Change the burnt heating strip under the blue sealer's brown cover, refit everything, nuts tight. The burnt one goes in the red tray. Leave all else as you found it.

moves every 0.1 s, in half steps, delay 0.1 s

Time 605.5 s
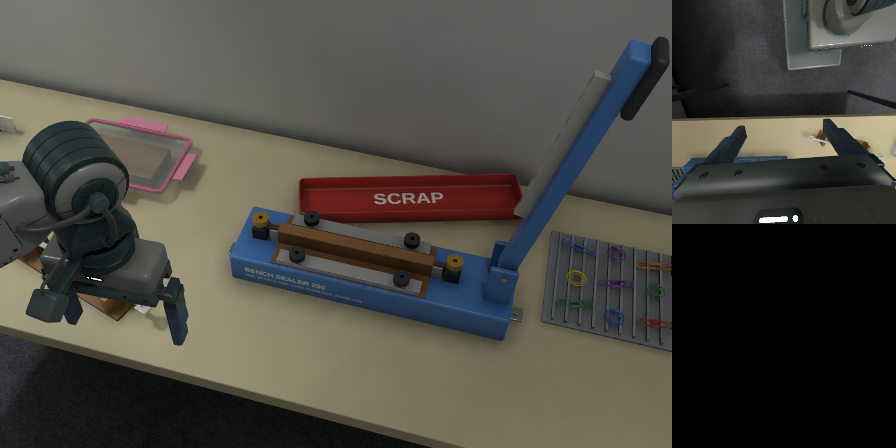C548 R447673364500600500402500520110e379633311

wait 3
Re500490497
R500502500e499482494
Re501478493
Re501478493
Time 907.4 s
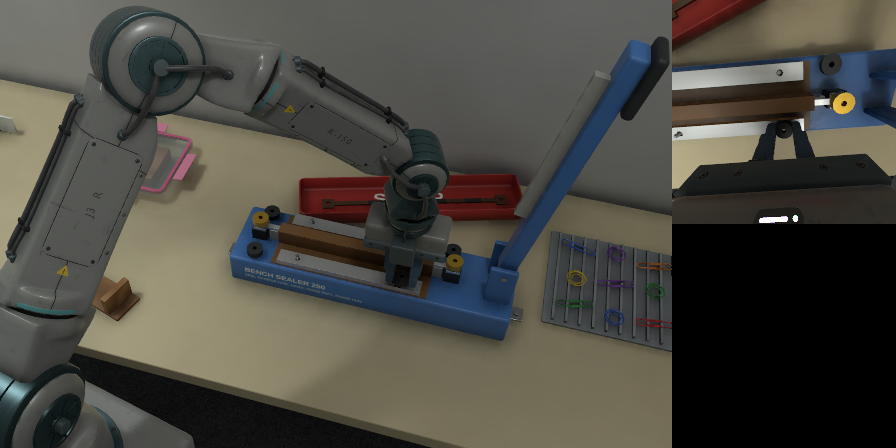C548 R528721417500600500594500465023e456613402

R503500499500568500500
R503500499500528500500
hold
hold
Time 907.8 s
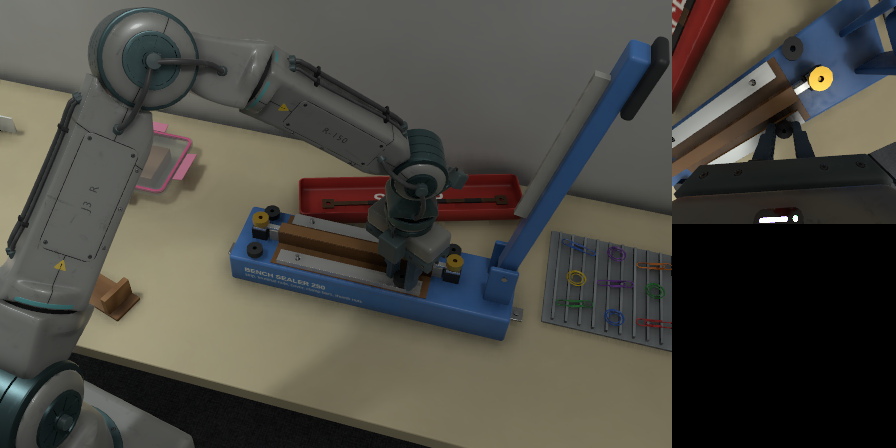C548 R528721417500600500573501431023e454616407

R501500498500532500500
R501500498500556500500
R501500498498542499500
R501500498498516499500
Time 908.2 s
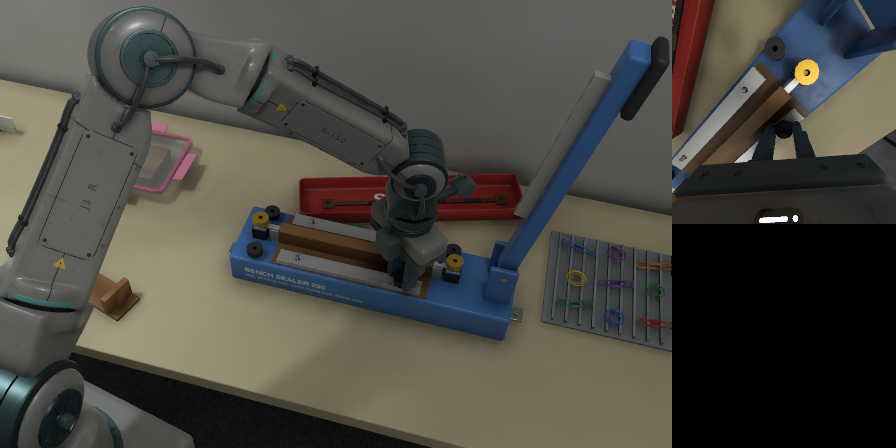C548 R529721417500600501558501418024e453617408

hold
hold
R503500499500500500510
R503500499500500500506
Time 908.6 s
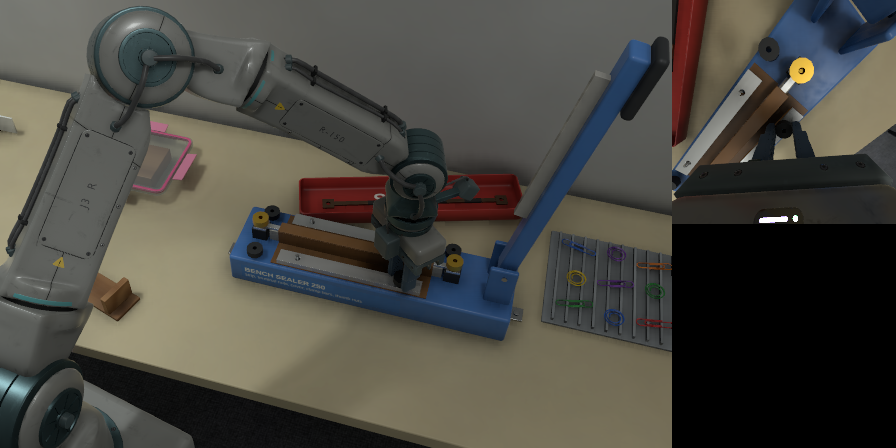C548 R528721417500600500552500414024e452618409

hold
hold
R497492501
R498476499
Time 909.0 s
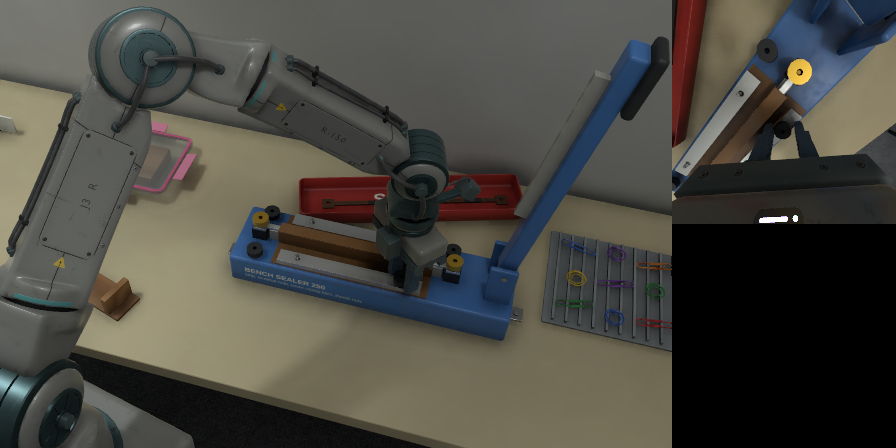C548 R529721417500600500552500414030e453618409

R502460501500488500500
R505456504500468500500
R510466507500442500500
R514484509500416500500
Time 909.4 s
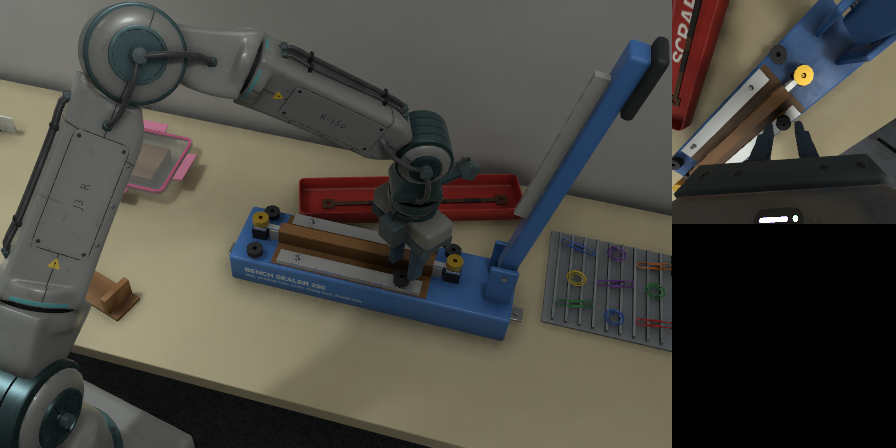C548 R529713418500600500565500424030e451615407

R517496510498398499500
R518500513498394499500
R518500513500394500500
R518500513500392500500
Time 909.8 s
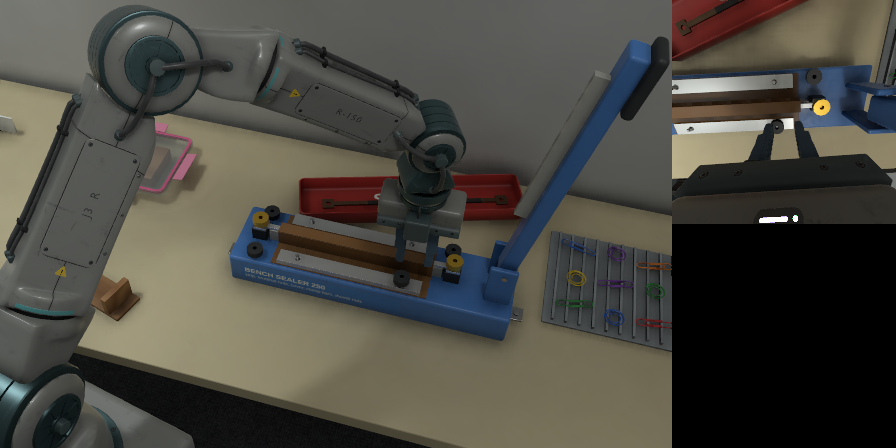C548 R533712420500600500599500486030e456613402

R516500512500392500500
R516500512500394500500
R516500512500394500500
R518500513500392500500
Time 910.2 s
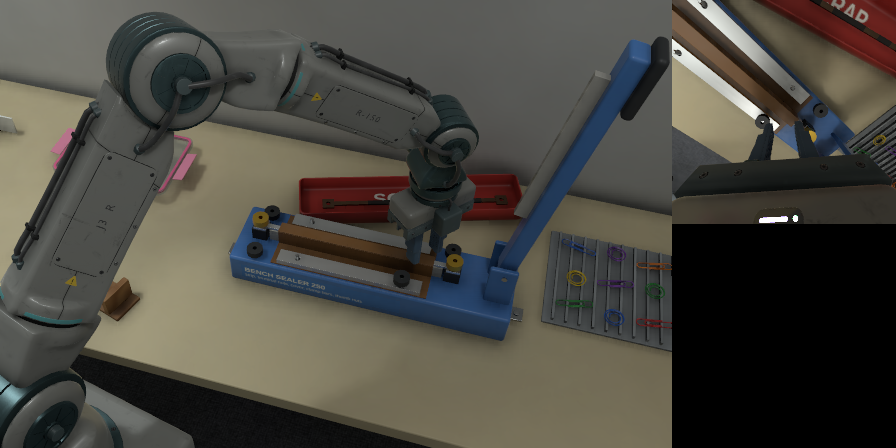C548 R536712422500600500585500553030e462612397

R518500513498392499500
R516502512498394499500
R516500512500394500500
R518500513500394500500
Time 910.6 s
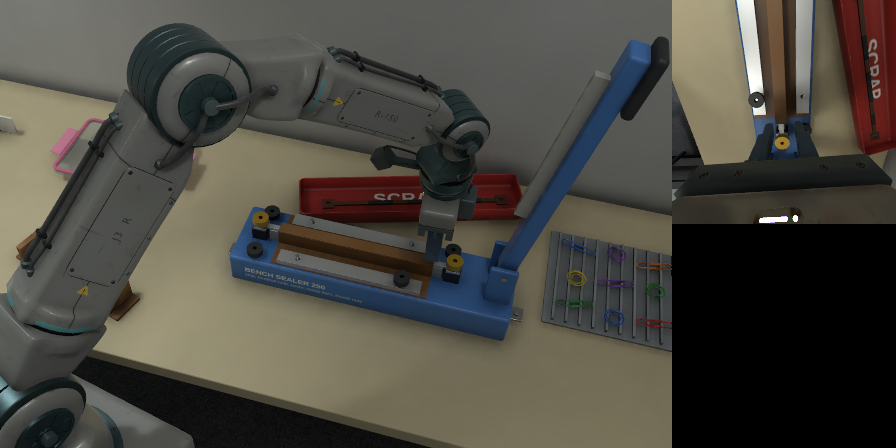C548 R540712425500600500513500599030e468613393

R519500511498394499500
R516500512498392499500
R516500512497392501500
R518500513499394502500
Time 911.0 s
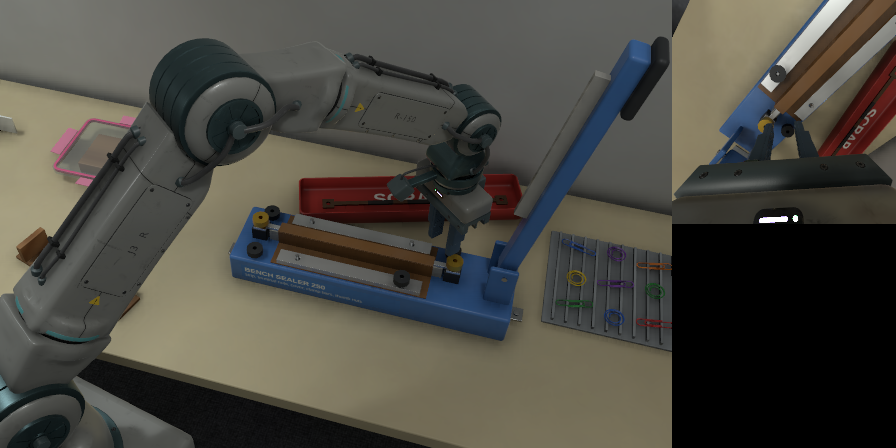C548 R544712428500600500439500579030e474615388

R518500513500394500500
R516500512500394500500
R515500511498406499500
R512502508498428499500
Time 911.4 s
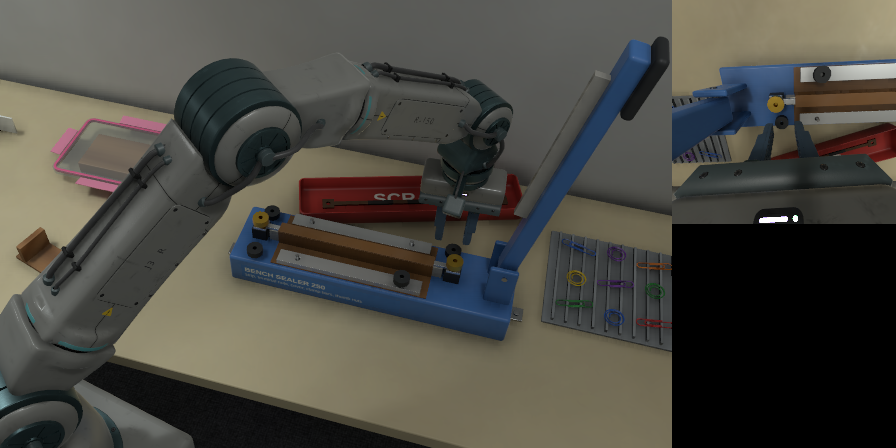C548 R548712431500600500401500514030e480618385

R506500505500454500500
R502500501500480500500
hold
hold
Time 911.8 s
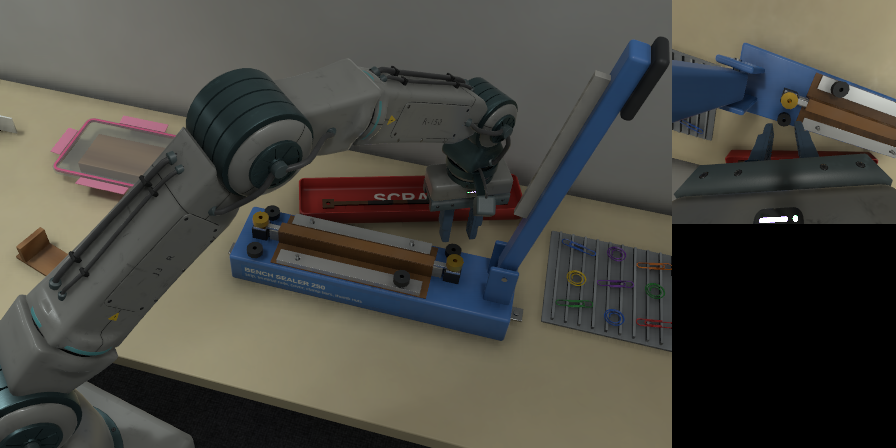C548 R549712431500600500401500485030e482620384

hold
R501508503500500500504
R501520503
R501532503
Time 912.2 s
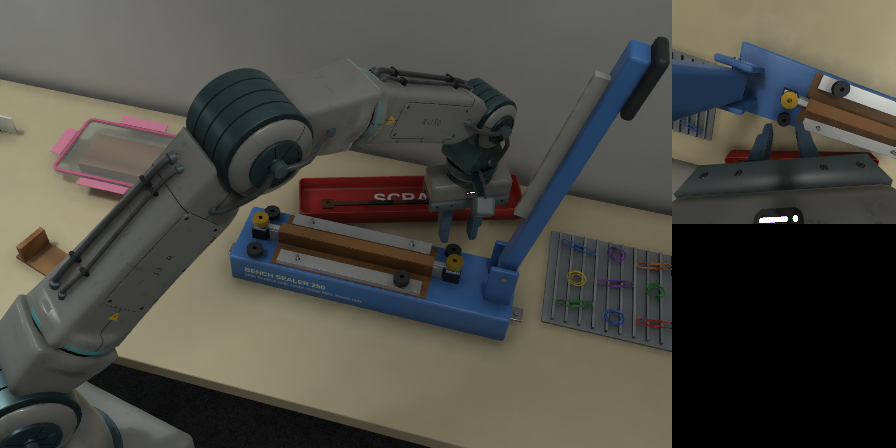C548 R549714432500600500401500485034e483620384

R499538502
R499538502
R499530502
R500520500
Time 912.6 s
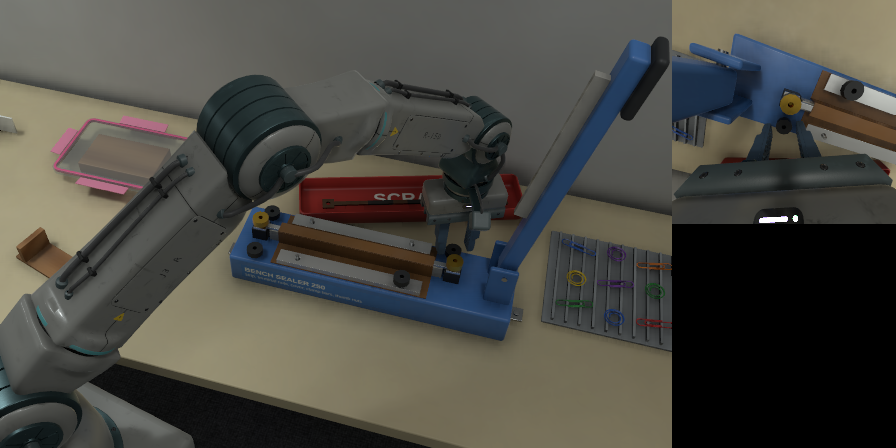C548 R549721432500600500401500485034e484623385

R500512500
R500506500
hold
hold
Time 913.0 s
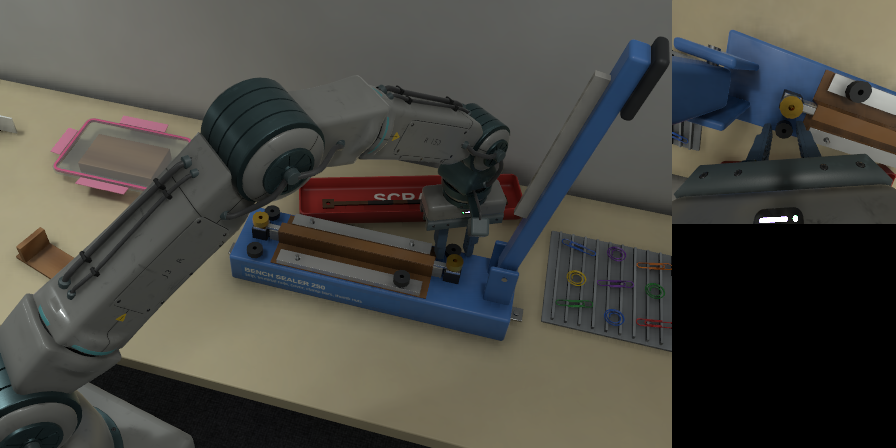C548 R549724432500600500401500485034e485624386

R500500500500500500466
hold
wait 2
R500496500
R500482500
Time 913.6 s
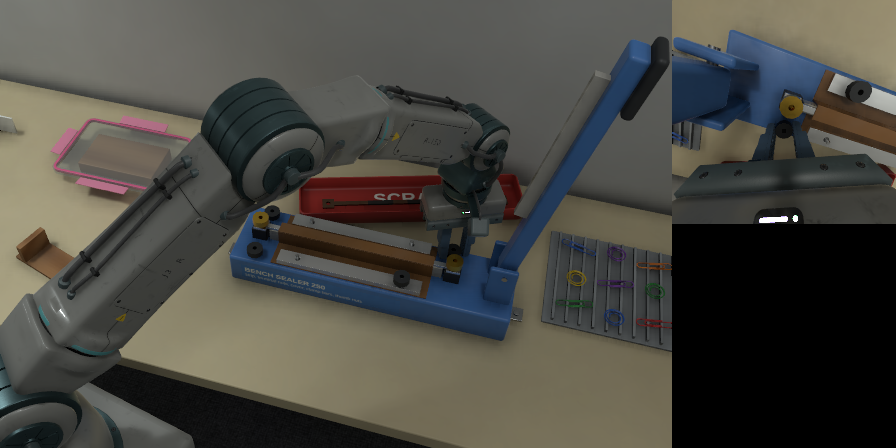C548 R549724432500600500401500485024e485624386

R500464500
R498446499500496500500
R496436500500486500500
R488448501500460500500
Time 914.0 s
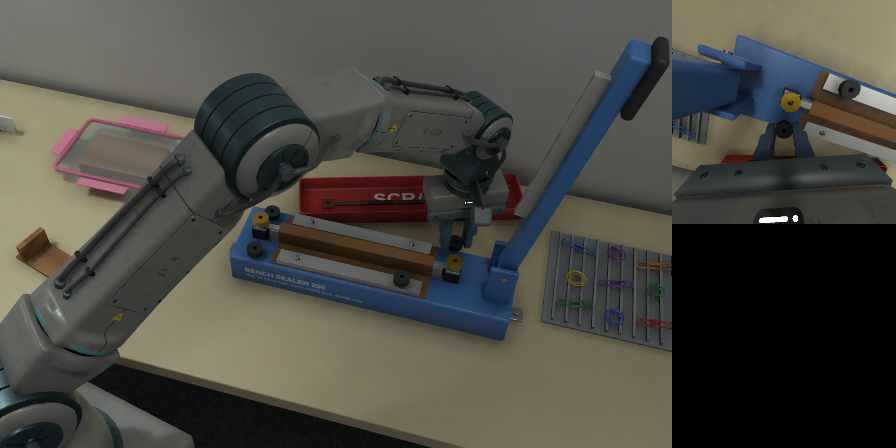C548 R549717432500600500401500484024e483622385

R483470503499432502500
R480490504499412502500
R476498504499400502500
R473500505500396500500
